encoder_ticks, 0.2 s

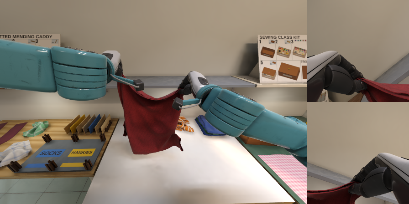R joints 89 37 -61 133 12 -95 88, 544 -109 1225, 76 24 -61, 65 -25 72, 0, tips 16 41 125, 21 52 126, 4 48 125. L joints 144 32 -107 123 43 -89 101, 545 125 1279, 73 10 -67, -66 -10 -74, 0, tips 18 -44 125, 22 -53 126, 4 -44 123. Torso joints 284. Base. Head 0 28. Camera 169 0 1368, 89 0 -46, 0 -100 0
3061,2467,1352,3557,2185,972,3053,0,16,41,125,21,52,126,4,48,125,3687,2417,834,3450,2532,1039,3202,0,18,-44,125,22,-53,126,4,-44,123,284,0,0,2048,2048,2361

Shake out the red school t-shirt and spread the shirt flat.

3123,2457,1343,3555,2229,941,2980,0,19,75,109,19,29,115,5,38,119,3693,2462,834,3497,2515,1065,3191,0,19,-74,109,19,-30,115,5,-37,120,283,0,0,2048,2048,2361
